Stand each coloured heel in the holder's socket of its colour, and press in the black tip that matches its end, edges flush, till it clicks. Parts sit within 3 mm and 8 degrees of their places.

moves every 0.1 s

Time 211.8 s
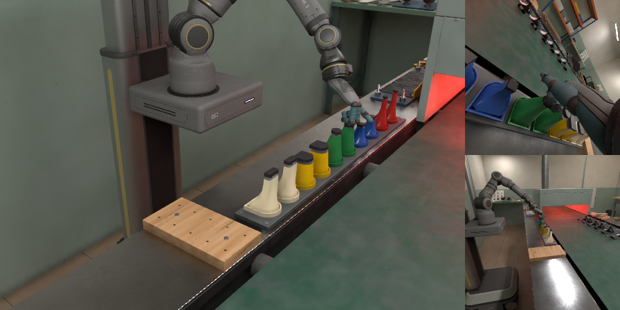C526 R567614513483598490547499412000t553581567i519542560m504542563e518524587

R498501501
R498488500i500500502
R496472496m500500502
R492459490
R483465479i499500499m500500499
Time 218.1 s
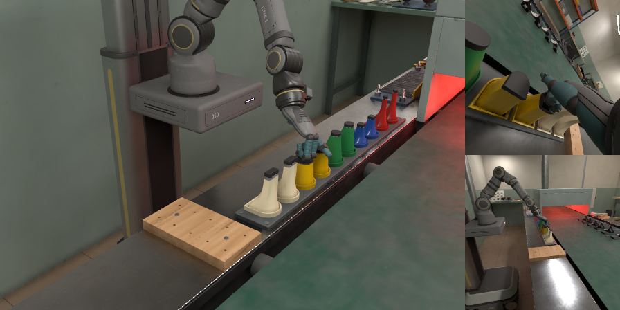C526 R536618474482598490547500412000t553581567i519542561m505542563e509520555

R499512502
Ri500500501
Rm499500502
hold
Ri500500502
R499510502
R499501502m500500503
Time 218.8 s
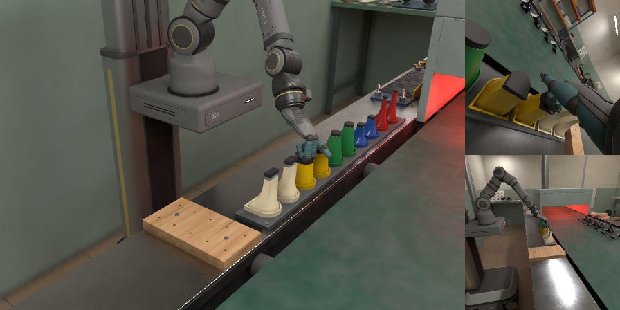C526 R536618474483598489547498412000t553581567i519542560m504542562e510520555

R499490501
R497474499
R495460493
R488461483i500500499m500500499
R482471473
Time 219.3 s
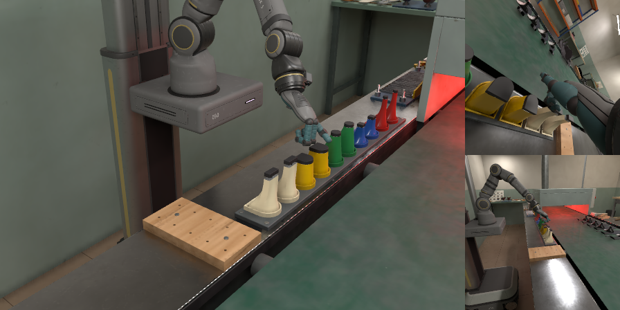C526 R534607472481598491547501412000t553581567i519542562m504542565e503515557

R479490468
R481504470m500500499
R486516479
R492518488
R497516496
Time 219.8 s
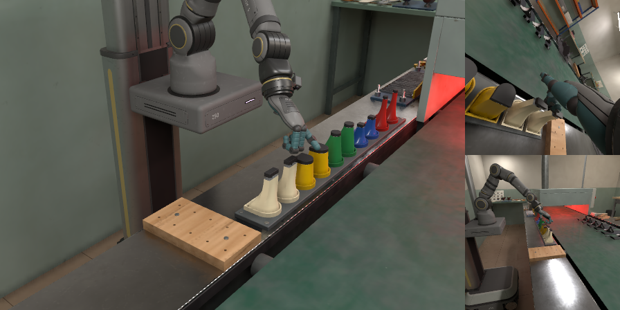C526 R527607462481598492547502412000t553581567i519542561m504542564e500517548

R500513499
R500510500
R500510500
R500509500
R499512501
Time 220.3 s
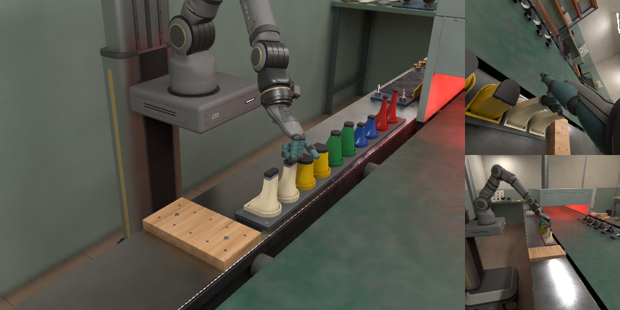C526 R527612461482598490547500412000t553581567i519542561m504542563e501519546

R499514501
R499516502i500500501
R499515502m500500502
Ri500500502
hold
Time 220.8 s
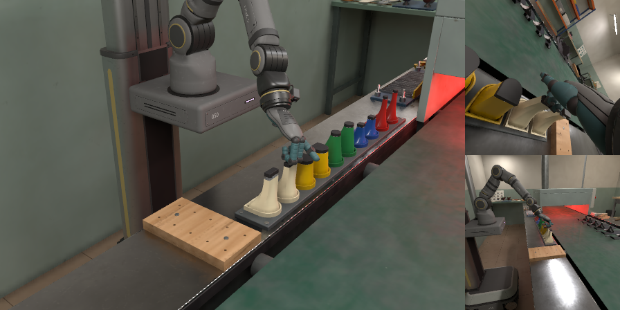C526 R527613461483598489547499412000t553581567i519542560m504542562e501519546

hold
R499501502m501499503
R498488501
R496472497
R492459490
R483465480i500500499m499501499
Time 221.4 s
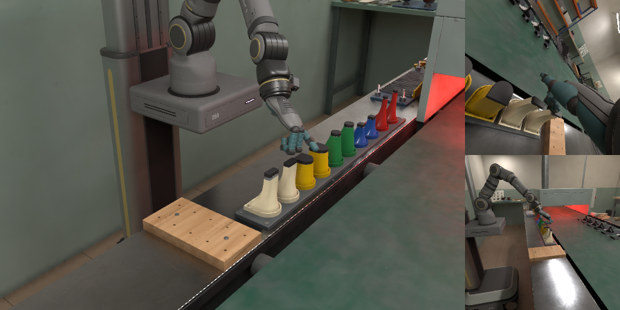C526 R526605460481598491547501412000t553581567i519542562m505541565e498516548

R476481470
R475503469
R480519475m500500499
R488525485
R495524493
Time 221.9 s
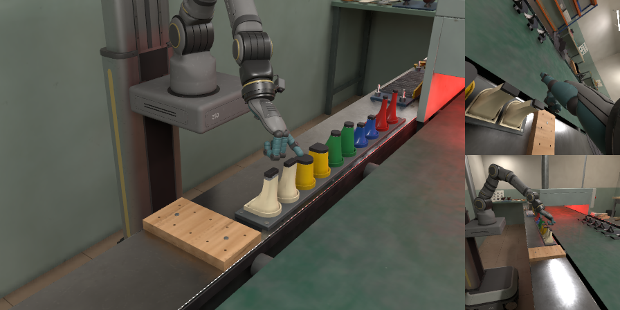C526 R517606449481598492547502412000t553581567i519542561m504542564e493519540

R498518497
R500513499
R500510500
R500509500
R500509501
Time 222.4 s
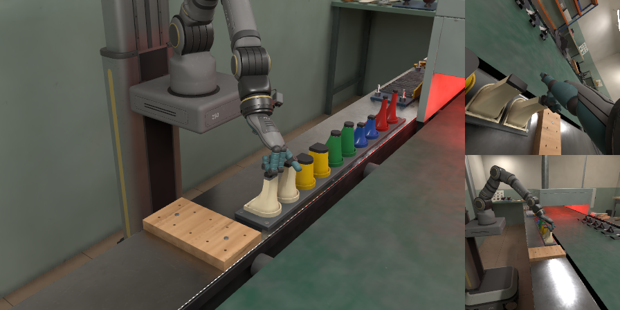C526 R516612448481598491547501412000t553581567i519542561m504542563e494522537

R499512501
R499515502m500500501
R499516502i500500501
R499516502m500500502
hold
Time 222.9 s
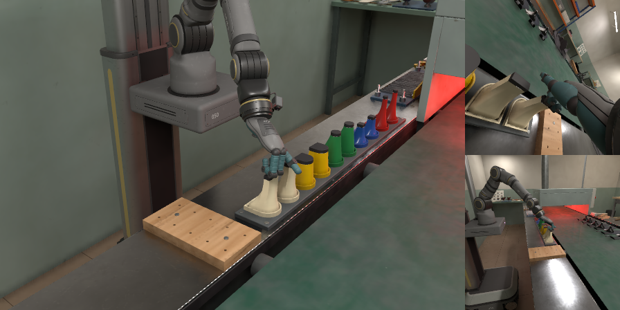C526 R516613448482598489547499412000t553581567i519542560m504542562e494522536

R499512502i499500502
Rm500500503
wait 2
Ri500500503
hold
R499507502
R499496502
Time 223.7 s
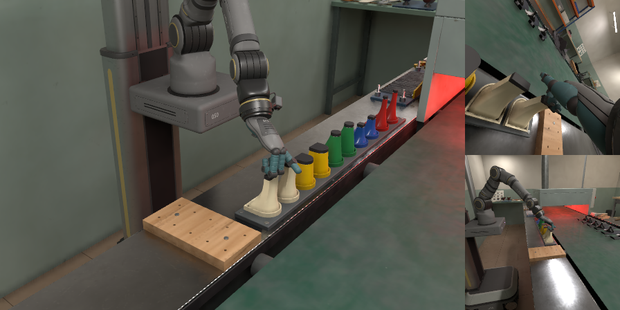C526 R516613448482598489547499412000t553581567i518542561m504542563e493522536

R498480502
R496460503
R492448507i501500499m500500499
R484451513
R478463518i500500498
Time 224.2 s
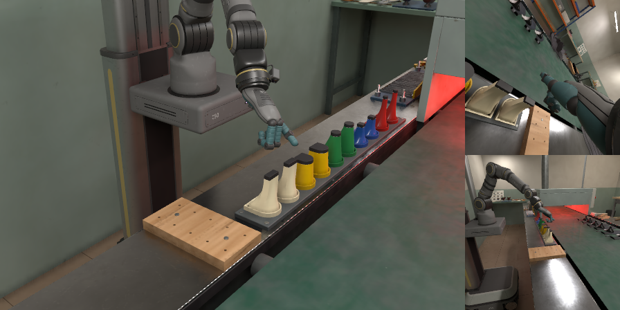C526 R514600450481598491547501412000t553581567i519542563m504542565e490515544

R477477518m500500499
R482489515
R490496508
hold
hold
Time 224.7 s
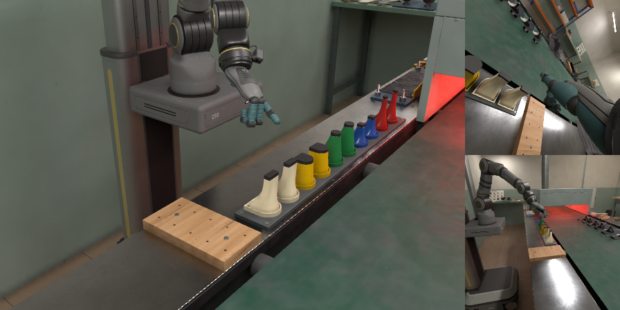C526 R506591456481598491547501412000t553581567i519542561m504542564e484511551

hold
hold
hold
R500501500
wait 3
R501500500t502498501i500499503
Rt510484511i499498518m500500508
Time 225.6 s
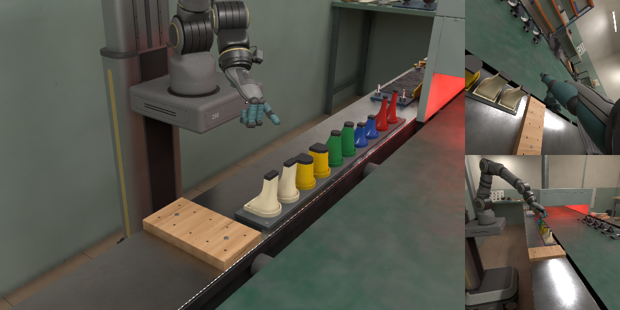C526 R506592456481598491547501412000t554580567i519542562m504542564e485511551

Rt507458527i499510537m500508526
Rt484434535i501535539m499527537
Rt455426526i501548523m499542531
Rt457448512i499534506m499538515
Rt472470500i499517498m500523503
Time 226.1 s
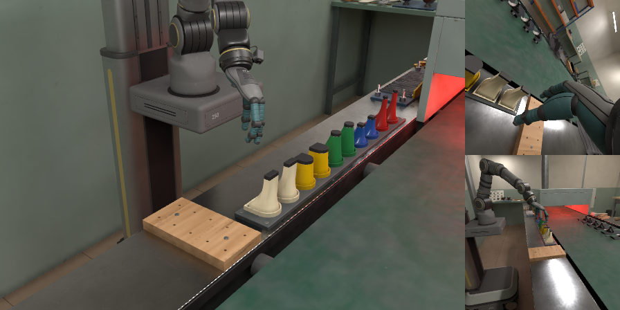C526 R506592456481598491547501412056t535508606i519580607m504574605e485511551

Rt489488497i499505498m500510499
Rt493495498
Rm500502500
hold
hold
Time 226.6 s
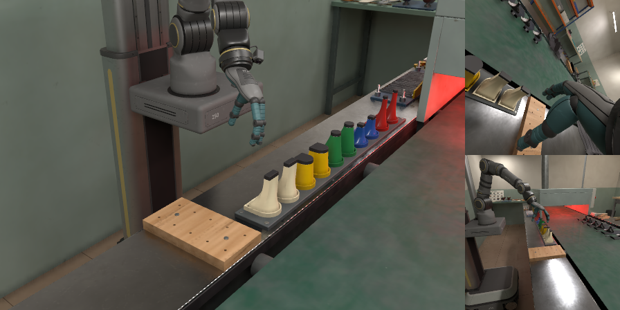C526 R506592456481598491547501412080t513490603i518589604m503590605e485511551

hold
hold
hold
hold
hold
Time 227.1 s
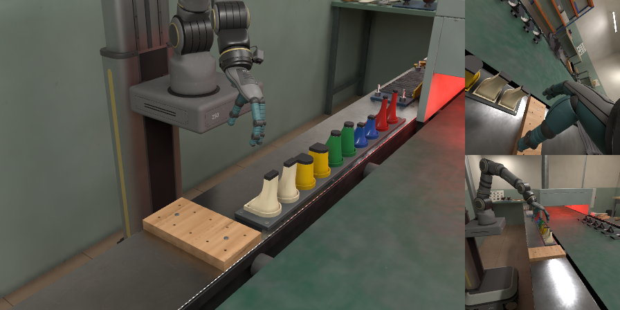C526 R506592456481598491547501412080t513489603i518589604m503590605e485511551

hold
hold
hold
hold
hold
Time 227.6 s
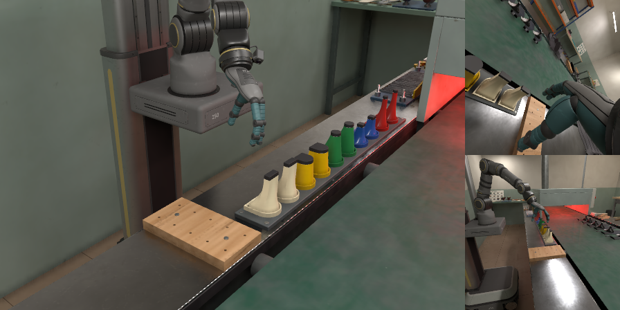C526 R506592456481598491547501412080t513489603i518589604m503590605e485511551

done
